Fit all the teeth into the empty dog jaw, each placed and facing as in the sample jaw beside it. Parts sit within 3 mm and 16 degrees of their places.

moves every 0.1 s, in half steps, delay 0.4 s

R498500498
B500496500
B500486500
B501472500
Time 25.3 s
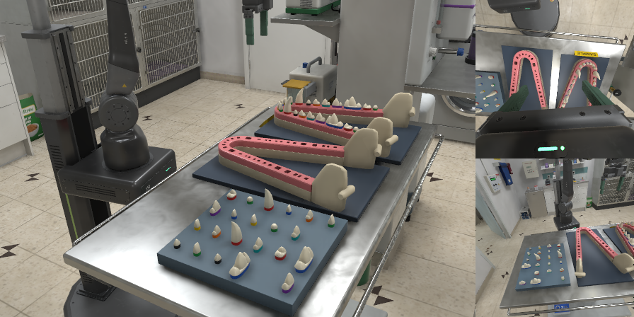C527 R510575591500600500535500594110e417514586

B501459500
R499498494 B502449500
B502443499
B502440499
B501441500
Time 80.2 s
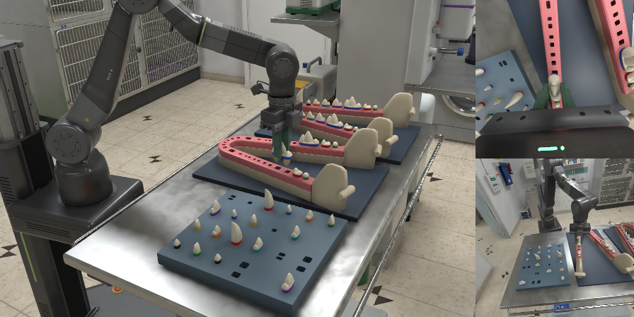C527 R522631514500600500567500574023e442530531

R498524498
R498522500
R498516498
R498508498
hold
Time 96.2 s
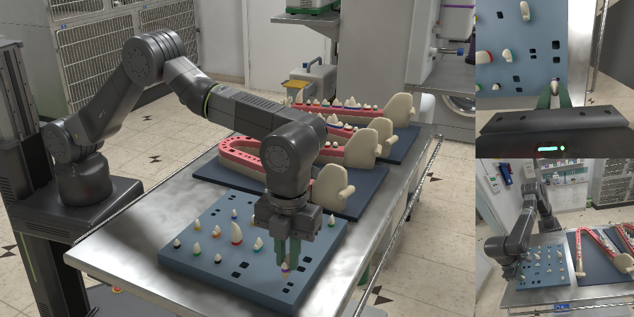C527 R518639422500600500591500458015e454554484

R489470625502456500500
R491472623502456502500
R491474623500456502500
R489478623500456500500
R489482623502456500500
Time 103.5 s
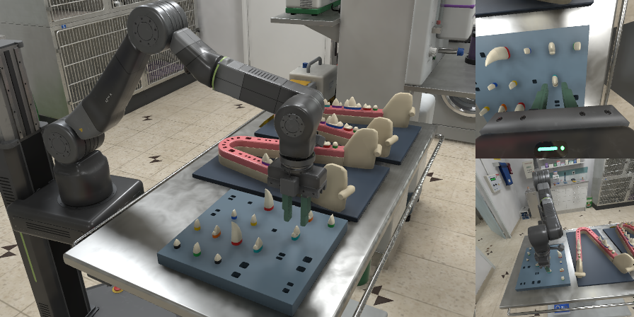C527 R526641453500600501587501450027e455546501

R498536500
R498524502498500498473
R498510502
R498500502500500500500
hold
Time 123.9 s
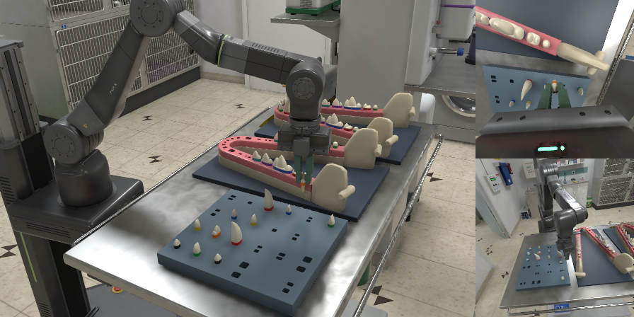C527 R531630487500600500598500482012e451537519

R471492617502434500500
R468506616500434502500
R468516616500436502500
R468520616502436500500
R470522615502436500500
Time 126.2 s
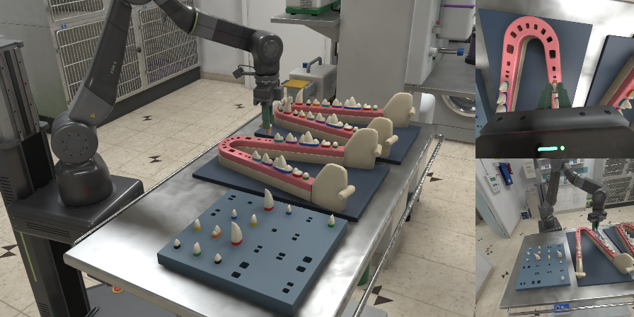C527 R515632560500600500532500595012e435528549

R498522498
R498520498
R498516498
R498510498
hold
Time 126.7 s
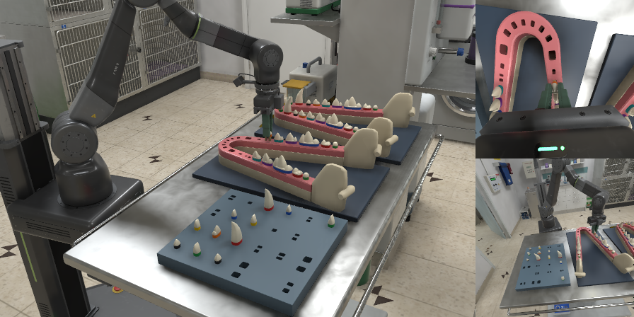C527 R515639560500600500532500595012e438530550

hold
R498502498500500500510
R498502498500500500508
hold
hold
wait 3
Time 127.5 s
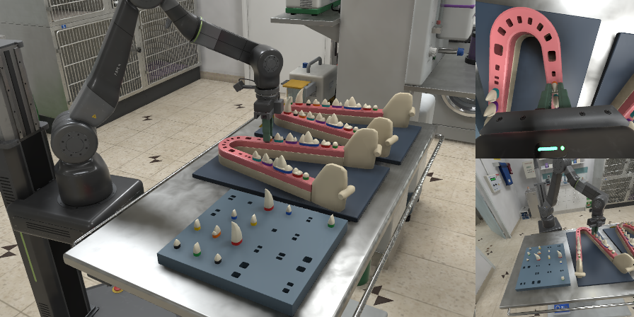C527 R515642560500600500532500595012e439530551

hold
R498478498
R497458497
R493452485500506500500
R489458470500514500506
R483466444500526500500
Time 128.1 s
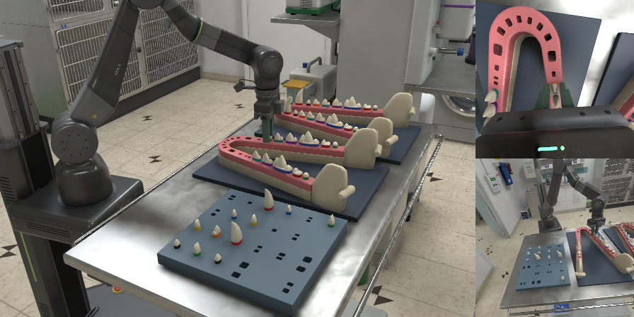C527 R515641560500600500532500595020e439530551

R474476420500538500500
R469484398500548500500
R466492387500556500500
R465502381500558500500
R463508381500558500500
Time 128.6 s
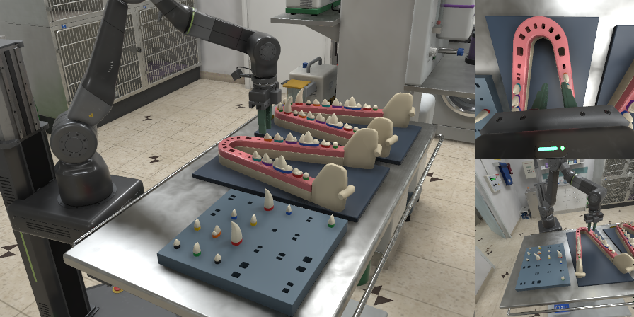C527 R511631549500600500549500587026e431525544

R463514381498558500500
R463520381498558500500
R465524381500556500500
R465526381500556500500
R465526381498558500500
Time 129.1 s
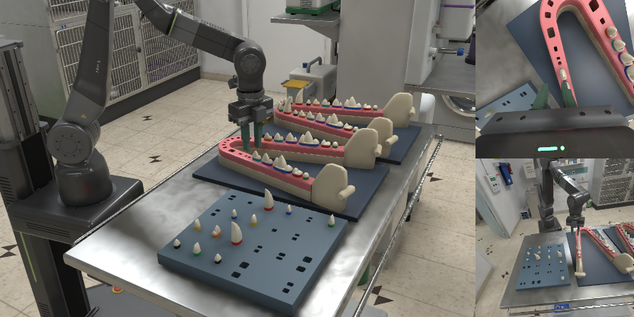C527 R501632517500600500587500549026e426522532

R465522381498558500500
R466516383498558500500
R466514385498556500500
R468510394498550500500
R472506410498544500500
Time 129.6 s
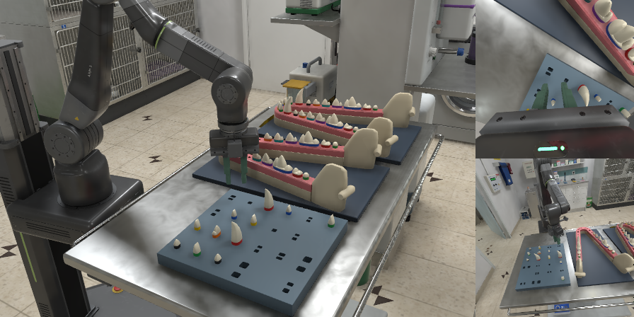C527 R491639484500600501600500496026e427523519

R480500437498532500500
R488498464498518500500
R495498485498508500500
hold
hold
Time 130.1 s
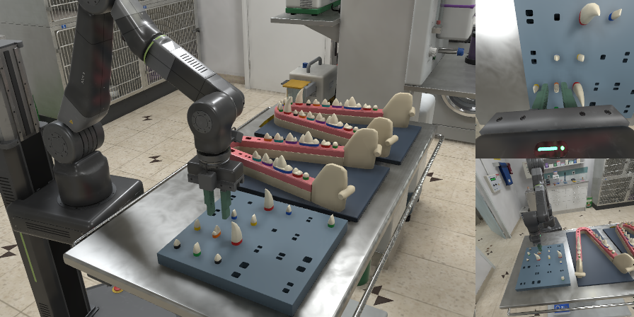C527 R483641458500600501588501453026e428526507

hold
hold
hold
R499498504
hold
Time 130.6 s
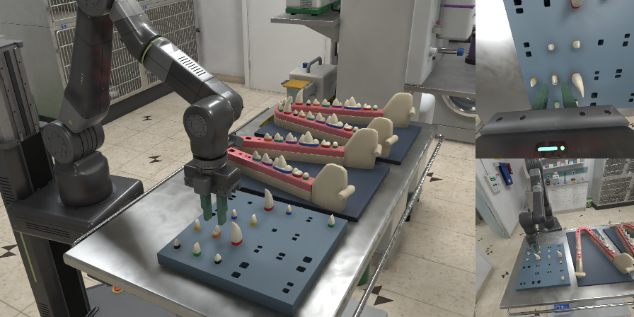C527 R483641456499600500587501450026e428526506

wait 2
R498520500
R498540500
R498542502
R498528502500500498474
R498516502
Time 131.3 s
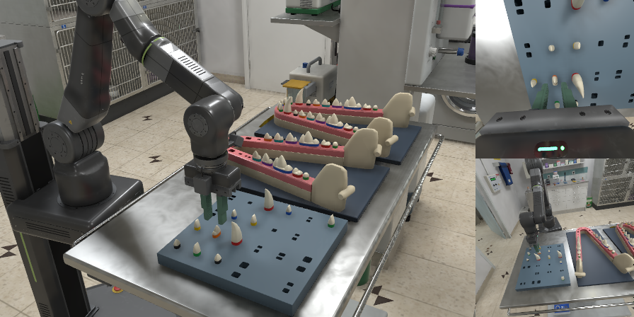C527 R483641457500600500587500450026e429527506

R498506500
hold
hold
hold
hold
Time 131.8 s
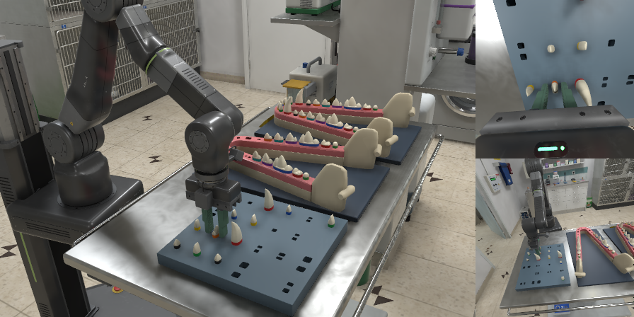C527 R483650457500600500587500450012e433529504

R498476500
R498454502500498500500
R499450515500494500500
R503462530500486500500
R511470557500474500500
R514476583500460500500
R519482602500450500500
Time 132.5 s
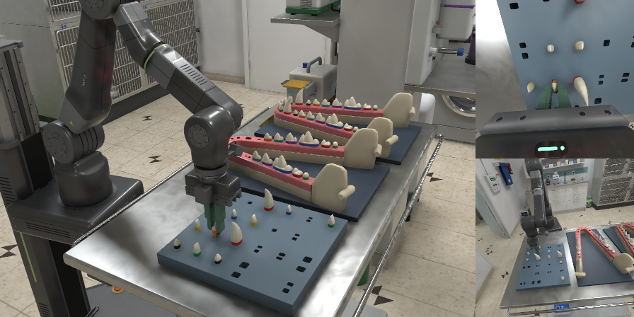C527 R483644457500600500587500451012e429526506

R521486614502444500500
R521490620502442500500
R521490620500442500500
R522490618500442500500
R522490618502440500500
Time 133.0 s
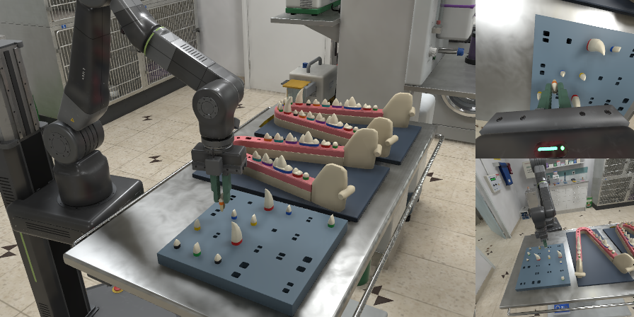C527 R487637477500600499599500484012e425522518

R521490620502440502500
R522488618502442500500
R520488606502448500500
R516488591502456500500
R512490563500468500500
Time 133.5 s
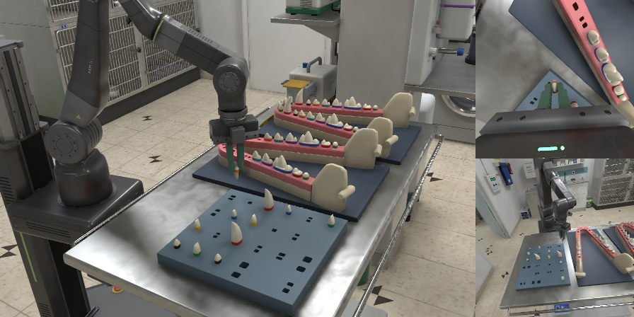C527 R494635510500600499592500539012e423520531

R506492538500480500500
R502494516
R499498504
hold
hold
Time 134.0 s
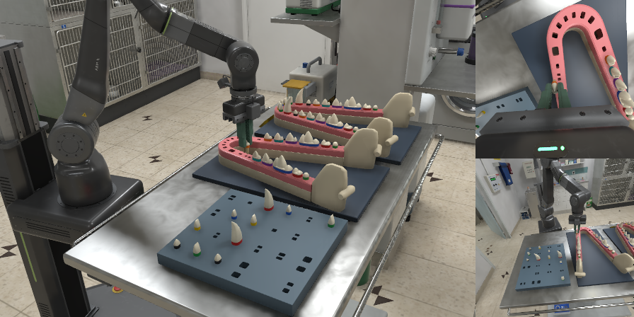C527 R499632534500600499569501573012e423521538

hold
hold
R499498496
hold
hold
R498500498
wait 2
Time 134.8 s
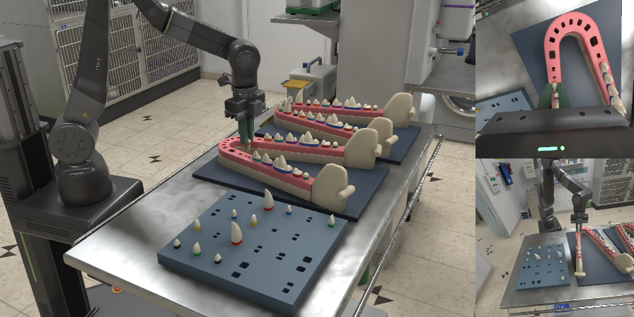C527 R500632535500600500567500574012e423521538

R498512500
R498526500
R498530500
R498528498
R498524498
R498520498
R498516498
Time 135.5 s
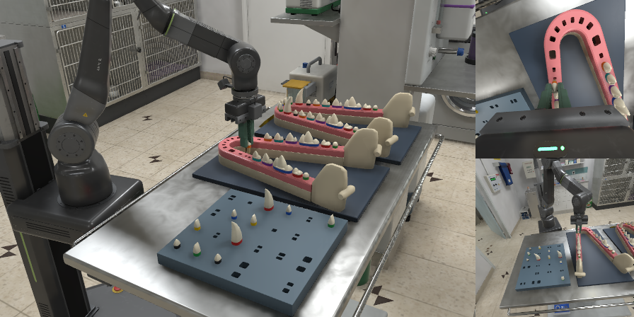C527 R500636535500600500568500574012e426522539

R498510498
R498504498
hold
hold
R498502498500500500510
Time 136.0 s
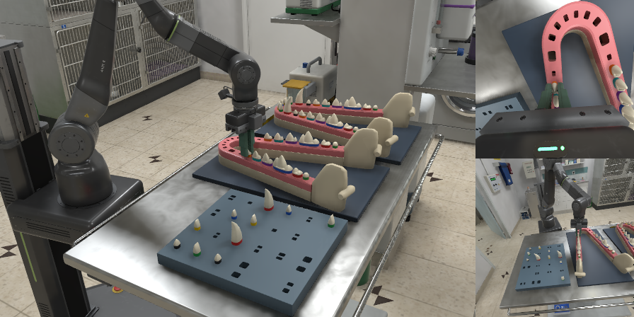C527 R500641535500600500567500574012e429523539

R498502498500500500508
hold
hold
hold
hold
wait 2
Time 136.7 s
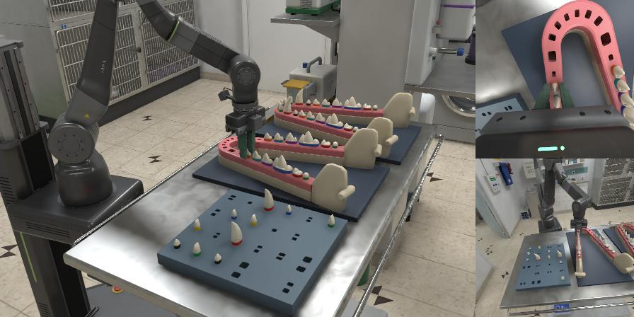C527 R500642535500600500567500574020e429523539

R498478500
R498460498
R493454487500504500500
R488460472500512500505
R478472446500524500500
R466486422500534500500
R457500401500542500500
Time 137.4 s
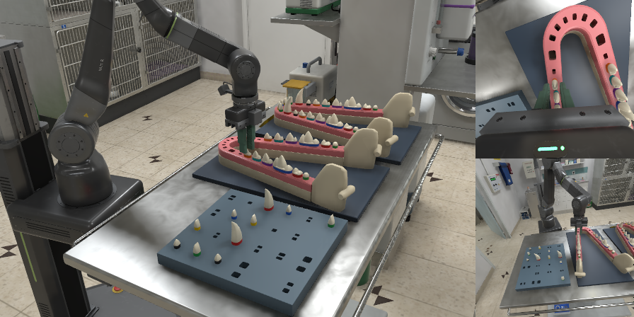C527 R499635534500600500568500573020e425522538

R455508389500548500500
R452516386500550500500
R452520384500550500500
R452522384498552500500
R452524384498552500500
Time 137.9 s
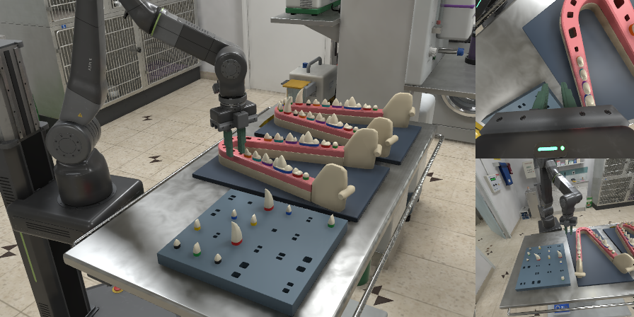C527 R490633512500600500589500546025e418519530

R454520385498550500500
R452518386498550500500
R452514384498550500500
R454510385498550500500
R458506397498546500500
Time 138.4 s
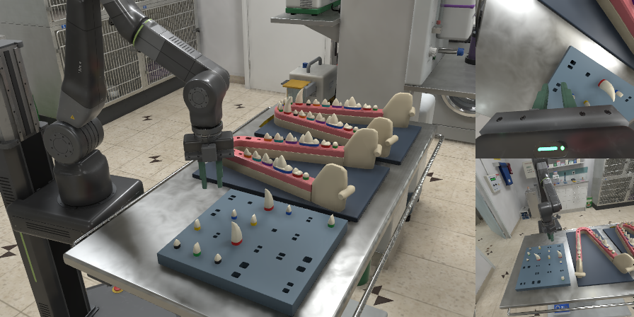C527 R477638480500600501600500500025e418519519

R464504412498538500500
R474500438498528500500
R483498463500518500500
R493498485
R497500497
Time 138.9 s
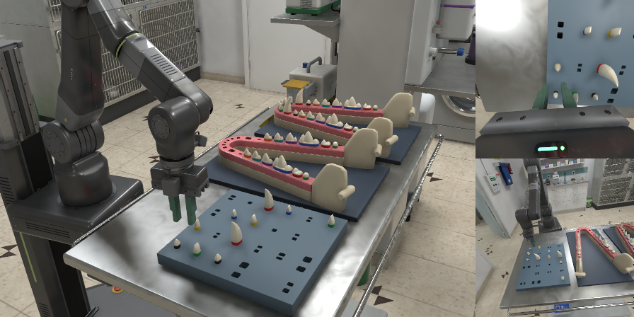C527 R464641452500600500590500457025e419522505

hold
R500498502498500500500
hold
R498498502
hold
hold
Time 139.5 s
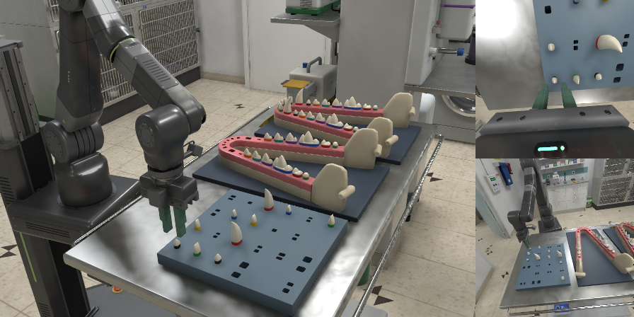C527 R462641447500600500587500450025e419523503

R499500504
hold
hold
hold
R500518502
R500538502
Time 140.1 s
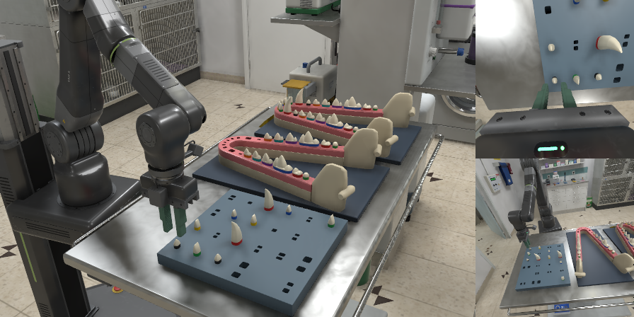C527 R462641447500600500587500450025e419523503

R500542502
R498530502500500500475
R498516502
R498506502
hold
hold
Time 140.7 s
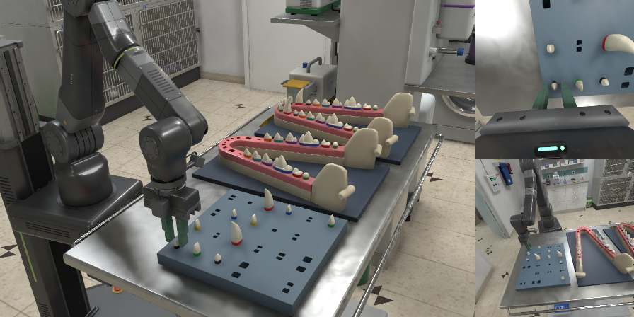C527 R462649447500600500587500450025e423525500

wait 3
R498476500
R498452502
R503446514500494500500
R511452530500488500500
R520460555500476500500
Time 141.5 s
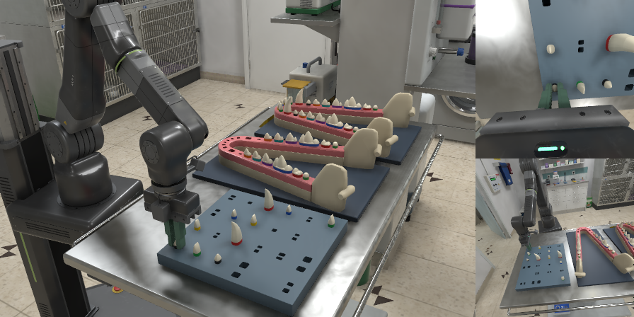C527 R462650447500600500587500450011e422525500

R528466580500466500500
R537472602500456500500
R540476614500450500500
R541482618502450500500
R543484619502450500500
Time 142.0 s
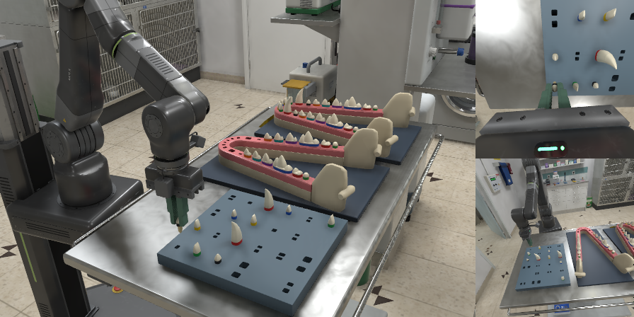C527 R466637456500600500593500463011e416520510

R545486619502448500500
R543486618502448500500
R543486618502448500500
R543486619502448500500
R545486619502448500500
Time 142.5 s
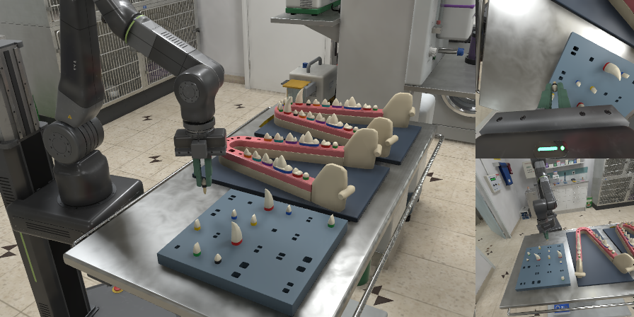C527 R478632487499600499600501508011e413517524

R545486617502448500500
R543490618502448500500
R543496618502448500500
R545502617502450500500
R544508615502450500500
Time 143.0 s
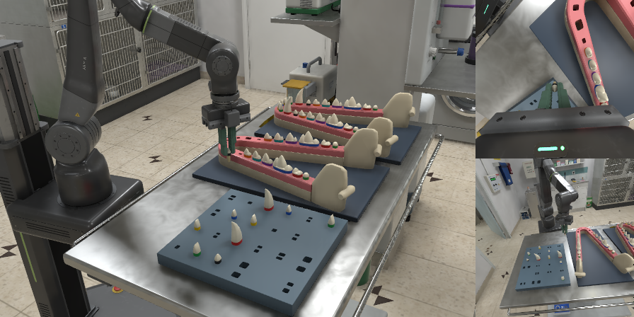C527 R491628519499600499584501555011e416518533

R540514606502454500500
R535518591502460500500
R524516562502472498500
R512514536502484498500
R505506515502492500500
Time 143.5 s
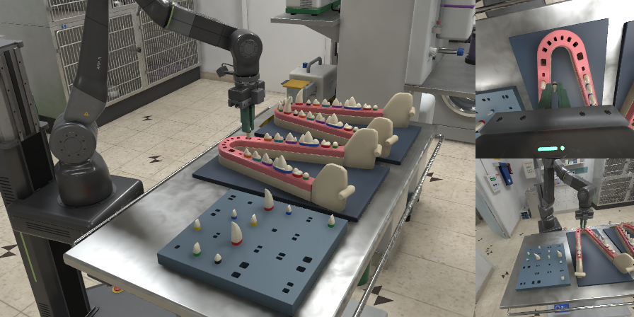C527 R503628551499600500549501587011e426522545

R501502504500498500500
hold
hold
R497498497
hold
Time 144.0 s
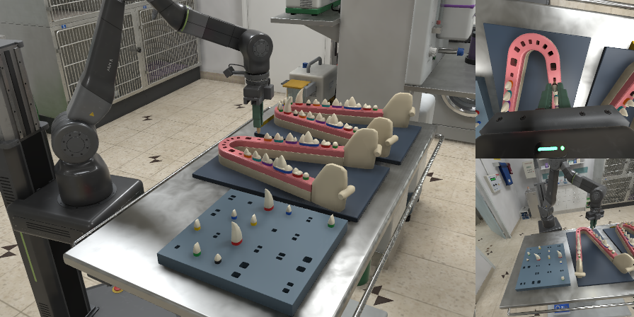C527 R508632563500600500531500595011e430525549

R497498497
R497498495
hold
R497498497
hold
